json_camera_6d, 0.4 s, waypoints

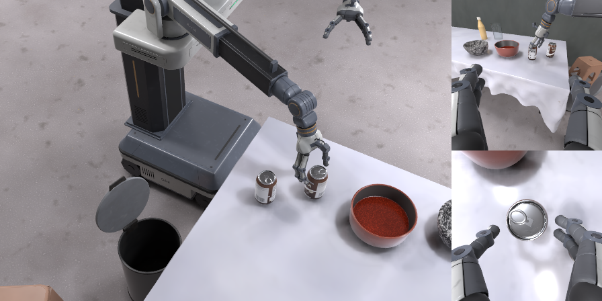R 280 63 1780, 23 81 54, -76 50 -42, 84, tips 0 -51 146, 12 50 147, -12 50 147. L 425 -396 1976, -17 89 -43, -98 -13 12, 126, tips 0 75 145, 12 -74 147, -12 -74 147. Camera 2273, 2 -64 -77
{"right": {"position": [0.280, 0.063, 1.780], "rotation": [0.609, 0.313, -0.729, -0.759, 0.498, -0.420], "gripper": 0.084, "thumb": [0.000, -0.051, 0.146], "index": [0.012, 0.050, 0.147], "middle": [-0.012, 0.050, 0.147]}, "left": {"position": [0.425, -0.396, 1.976], "rotation": [-0.048, -0.443, -0.895, -0.984, -0.134, 0.119], "gripper": 0.126, "thumb": [0.000, 0.075, 0.145], "index": [0.012, -0.074, 0.147], "middle": [-0.012, -0.074, 0.147]}}

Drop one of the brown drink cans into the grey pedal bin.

{"right": {"position": [0.287, 0.092, 1.800], "rotation": [0.611, 0.310, -0.729, -0.759, 0.492, -0.426], "gripper": 0.074, "thumb": [0.000, -0.047, 0.146], "index": [0.012, 0.044, 0.147], "middle": [-0.012, 0.044, 0.147]}, "left": {"position": [0.425, -0.396, 1.976], "rotation": [-0.049, -0.444, -0.895, -0.984, -0.134, 0.120], "gripper": 0.126, "thumb": [0.000, 0.075, 0.145], "index": [0.012, -0.074, 0.147], "middle": [-0.012, -0.074, 0.147]}}
